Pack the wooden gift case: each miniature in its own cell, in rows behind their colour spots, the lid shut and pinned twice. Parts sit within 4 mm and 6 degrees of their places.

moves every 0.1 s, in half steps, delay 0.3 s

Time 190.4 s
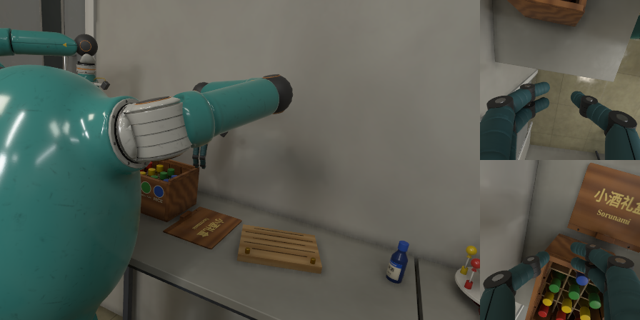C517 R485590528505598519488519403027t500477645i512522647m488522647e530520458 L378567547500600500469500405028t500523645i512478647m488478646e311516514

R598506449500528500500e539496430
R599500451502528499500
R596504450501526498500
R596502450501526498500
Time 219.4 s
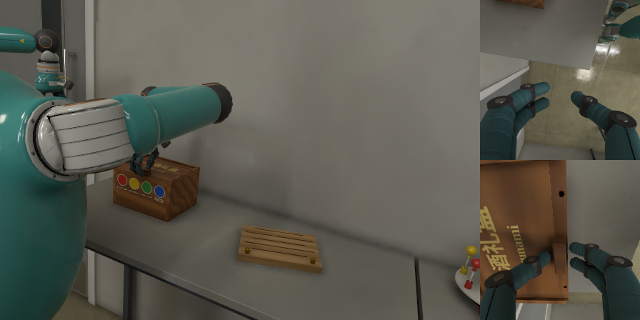C517 R436597514489599509459504409025t500479645i512521647m488521647e490528453 L359567525500600500469500405028t500523645i512478647m488478646e292516492

R564460460496506499500i500496500e553468459 L525514510494442500500
R583472449496508499500t500506498i500495498m500495498e565472447 L530516511491436498500
R589484445495508497500t500501501i500499500m500499500e567482441 L530516511493432498500
R592494442493508498500t500506498i500494498m500494498e564490437 L530516511493432498500
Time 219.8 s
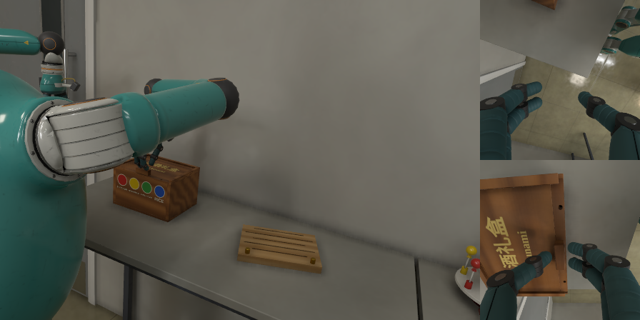C517 R444589509490599508457503410018t500482645i512517647m488517647e497523447 L362569526501600497498497400049t500534645i512467647m488468647e295517495

R592492442493508498500t500511496i500490497m500490497e561490434 L528516511493432498500
R592492442493508498500t500499501i500501501m500501501e555492429 L528516511493432498500
R592494442493508498500t500495502e549494429 L530518511494432500500
R593492444495508497500e544490426 L530514511494432500500
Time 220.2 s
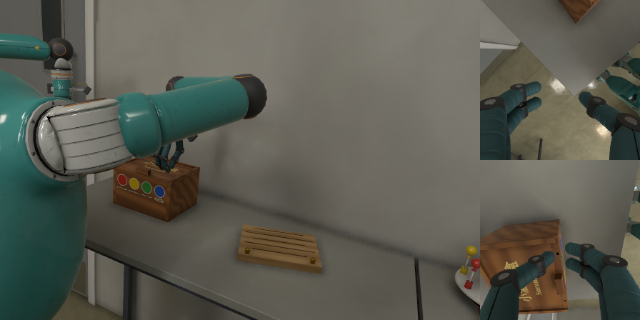C517 R463586497492600506451501413007t500488643i512512645m488512645e511520434 L369573529505600494547492412050t500534645i512467647m488467647e300518498

R592496442493508498500e540494427 L528518511491432498500
R592494442494508500500e536494426 L528516511489432499500
R592492442496508499500i500501500e530492426 L528516511488432501500
R592494442495508497500 L530516511486432504500
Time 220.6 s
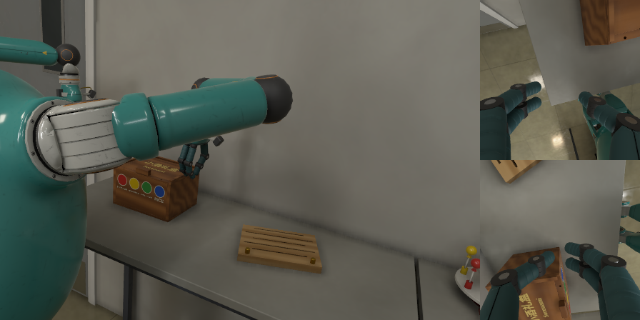C517 R483585484494600502446498416014t500483645i512515647m488515647e521519418 L375577531509599493583488446050t500534645i512467647m488467647e303520501

R593492444495508497500 L530514511486432504500
R593498444493508498500 L530516511486434504500
R588510443493508498500 L528518511486434504500
R578536450495506497500 L528518511485434504500
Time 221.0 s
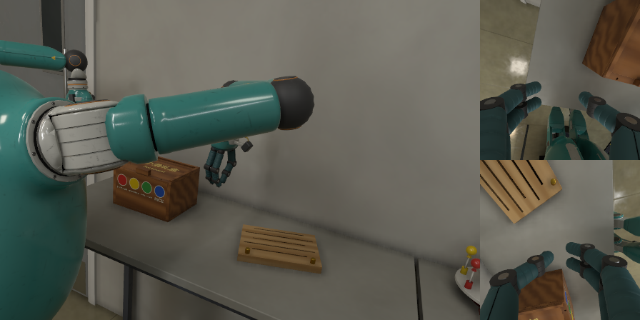C517 R500583474494600500442497419015t500483645i512516647m488516647e526518405 L381579533512599490598487488050t500534645i512467647m488467647e307521504

R566562459497504497500e508512467 L528516511484432502500e521502509
R543588474498504499500 L530516511486432502500
R520600488 L528516511486434504500
R505606497 L525520510486440504500
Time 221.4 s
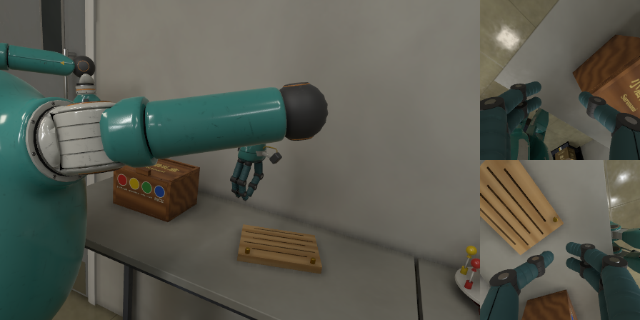C517 R519590461496600496437494422015t500483645i512516647m488516647e529520391 L388584536517598486590491543050t500534645i512467647m488467647e313523507

R500596500499500498500 L523520510488446503500
R500574500 L516524506492462502500
R500548500 L509526502496480501500
R498522501 L502518499
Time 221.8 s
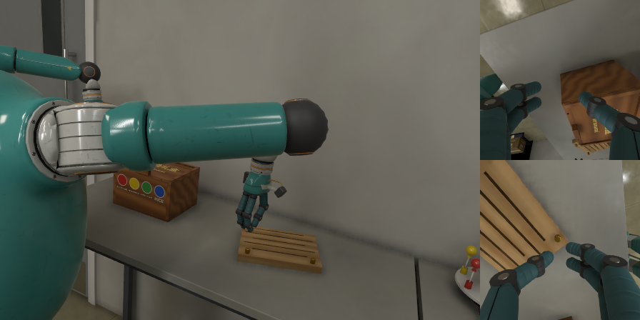C517 R522609460496600495436493423015t500483645i512516647m488516647e530525392 L393587538520597486566497575050t500534645i512467647m488467647e316524508

R498506501 L500506500
hold
hold
R502512501e499498504
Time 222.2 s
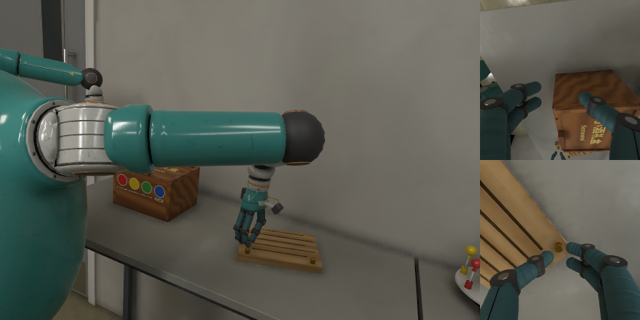C517 R522618460496600495436494423015t500483645i512516647m488516647e530531395 L394591538522597486555500584050t500534645i512467647m488467647e318526509

R502522501
R502524501
R502522499
R500518500
R500516500
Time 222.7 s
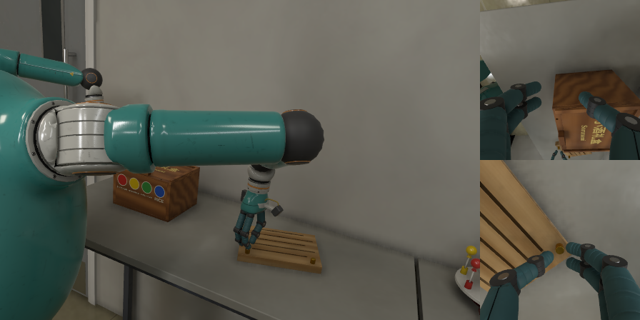C517 R522620460496600495436494423015t500483645i512516647m488516647e530531396 L394591538522597486555500584050t500534645i512467647m488467647e318526509

hold
R499504498
Rt500504500i500495500m500495500
hold
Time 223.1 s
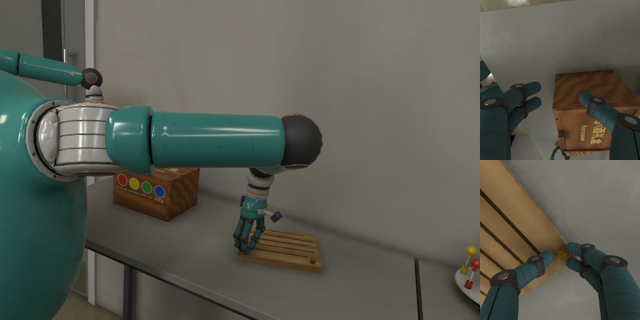C517 R522624460496600495436494423015t500483645i512516647m488516647e530533397 L394591538522597486555499584050t500534645i512467647m488467647e318526509

Rt500505500i500495500m500494500
Rt500504500i500494500m500494500
Rt500504500i500494500m500494500
Rt500499500i500494500m500494500
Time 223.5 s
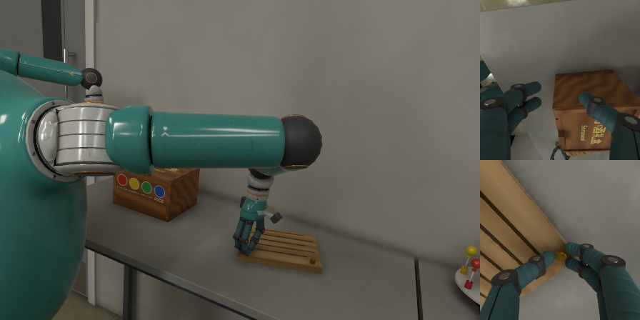C517 R522625460496600495436494423010t500485645i512513647m488513647e530533397 L394591538522597486555499584050t500534645i512467647m488467647e318526509

Rt500503499i500498499m500498499
R500502500t500506497i500497497m500496497
Rt500510496i500495497m500495497
Rm500495497
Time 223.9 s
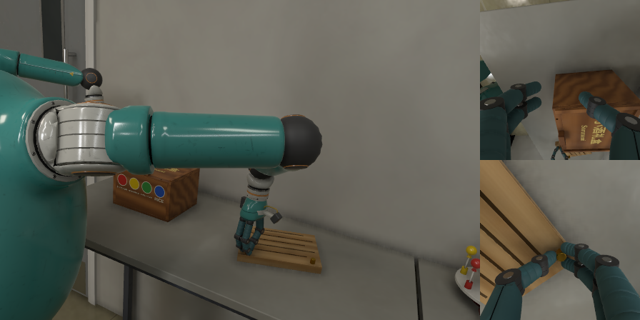C517 R522625460496600495436494423004t500487646i512509648m488508648e530533397 L394591538522597486555499584050t500534645i512467647m488467647e318526509

R500498500
R500484500i500494497m500495498
R501464502i500493497
R497444503
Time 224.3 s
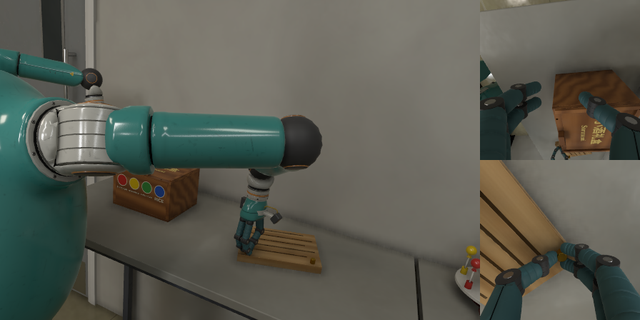C517 R522625460496600495436494423001t500489645i512509647m488507646e530533397 L394591538522597486555500584050t500534645i512467647m488467647e318526509

R489430507
R471422516
R450420530e493466519
R428436542e488474540
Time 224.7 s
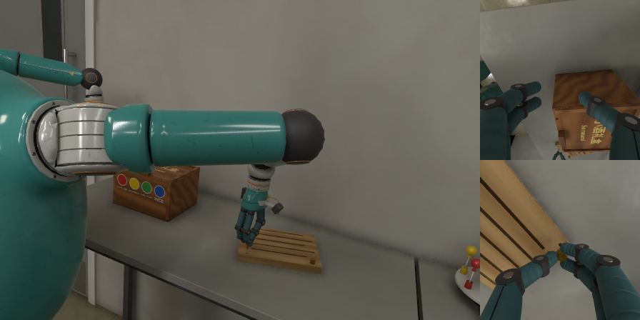C517 R522616460496600495436494423001t500489645i512509646m488507646e530530395 L394591538522597486555499584050t500534645i512467647m488467647e318526509

R415454552e486486556
R407470556e481494567
R405480555e476498573
R405476557e472496574
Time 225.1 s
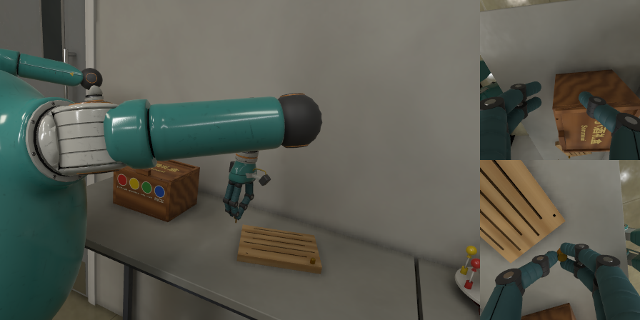C517 R508600469497600495436494423001t500489645i512509646m488507646e528523402 L394591538522597486555499584050t500534645i512467647m488467647e318525509

R405480555501500502500e466496575
R405482555
R405476557
R405480555
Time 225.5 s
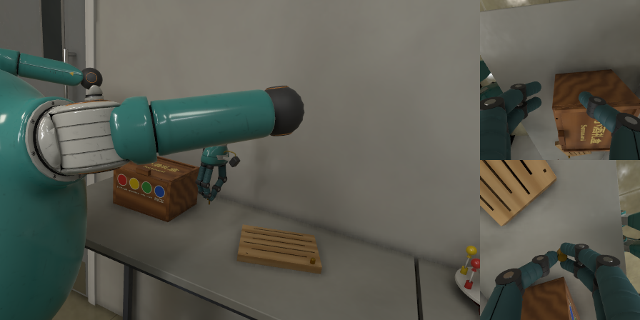C517 R487596480496600495436493423001t500489645i512509646m488507646e522523418 L394592538521597486555500584050t500534645i512467647m488467647e318526509

R405480555e441492574
R405478555e436490571
R405478555e431492568
R405480555e426498565
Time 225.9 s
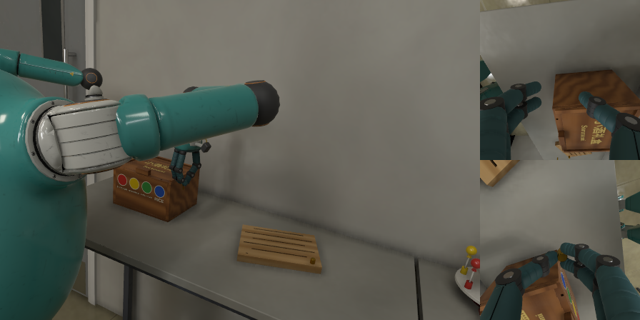C517 R470592491496600495436494423001t500489645i512509646m488507646e514523430 L394591538522597486555500584050t500534645i512467647m488467647e318526509

R407478554e419496559
R407480554e413496554
R405480555e408498552
R404482553e401502547
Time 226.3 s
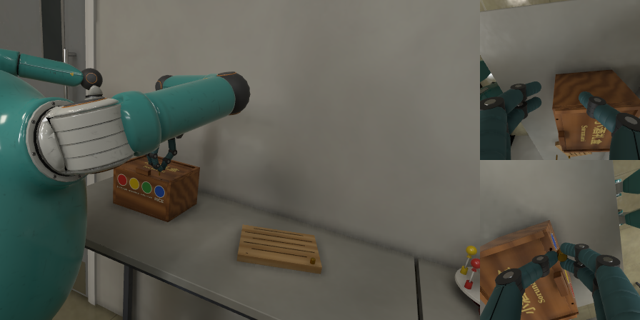C517 R447586504496600495436494423001t500489645i512509646m488507646e494521449 L394591538522597486555499584050t500534645i512467647m488467647e318526509

R408482552e396502538
R421496546e404508530
R439522535e423522523
R466534521e456524514
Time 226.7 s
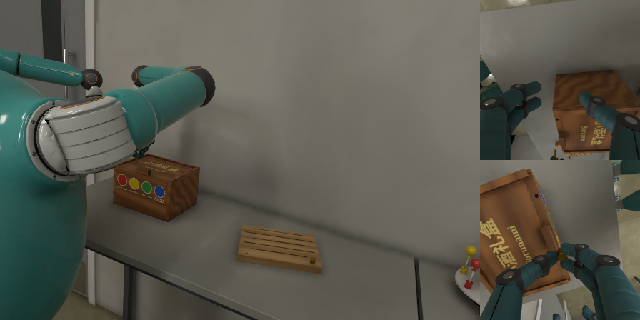C517 R429583514496600495436494423001t500489645i512509646m488507646e479521457 L394591538522597486555500584050t500534645i512467647m488467647e318526509

R488532509
R498522501
R500508500
hold
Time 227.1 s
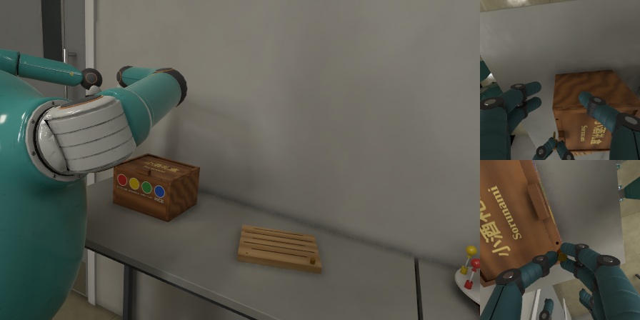C517 R418588521496600495436494423001t500489645i512509646m488507646e462525462 L394591538522597486555499584050t500534645i512467647m488467647e318526509

hold
R503510503
R503516505
R503516503
R501512502
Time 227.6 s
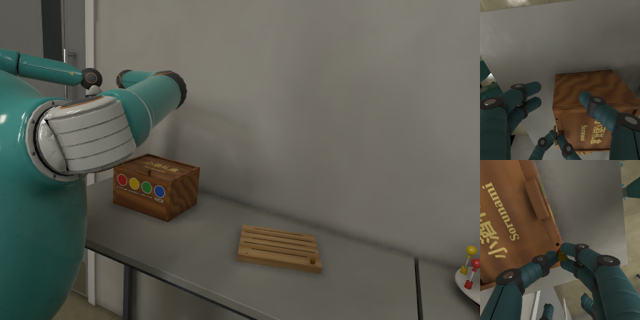C517 R418589521496600495436494423001t500489645i512509646m488507646e462526462 L394591538522597486555499584050t500534645i512467647m488467647e318526509

R500510500
R500510500
R500508500
R500508500
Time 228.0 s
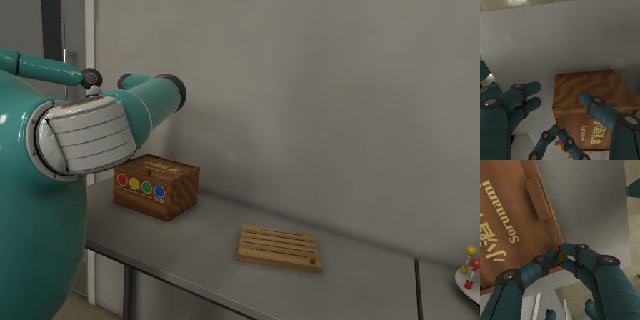C517 R419592522496600495436494423001t500489645i512509646m488507646e462528462 L394591538522597486555499584050t500534645i512467647m488467647e318526509

hold
hold
hold
R500506500
